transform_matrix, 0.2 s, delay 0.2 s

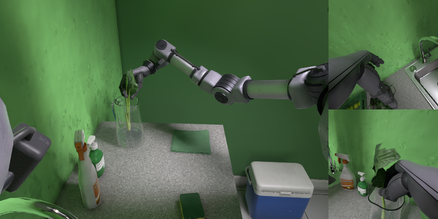R 649 -479 1149, 13 59 -80, 94 18 29, 8, tips 13 37 124, 22 60 124, 5 58 125, -12 43 56, -28 40 50. L 592 425 1385, 0 0 -100, -100 0 0, 96, tips 15 12 123, 26 -105 124, 5 -106 125, -16 -106 122, -40 -102 103. Camera 422 448 1608, 8 -87 -49, -100 -8 -2
right matrix: -0.315 0.940 0.127 0.649 0.784 0.183 0.593 -0.479 0.535 0.287 -0.795 1.149; gripper: 0.008; thumb: 0.013 0.037 0.124; index: 0.022 0.060 0.124; middle: 0.005 0.058 0.125; ring: -0.012 0.043 0.056; little: -0.028 0.040 0.050
left matrix: 0.000 -1.000 0.000 0.592 -1.000 0.000 0.000 0.425 0.000 0.000 -1.000 1.385; gripper: 0.096; thumb: 0.015 0.012 0.123; index: 0.026 -0.105 0.124; middle: 0.005 -0.106 0.125; ring: -0.016 -0.106 0.122; little: -0.040 -0.102 0.103

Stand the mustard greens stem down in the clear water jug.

right matrix: -0.310 0.942 0.127 0.650 0.787 0.180 0.591 -0.480 0.534 0.283 -0.797 1.147; gripper: 0.000; thumb: 0.016 0.053 0.118; index: 0.021 0.051 0.122; middle: 0.005 0.049 0.121; ring: -0.012 0.044 0.055; little: -0.027 0.040 0.051
left matrix: 0.001 -1.000 0.000 0.592 -1.000 -0.001 0.000 0.425 0.000 0.000 -1.000 1.385
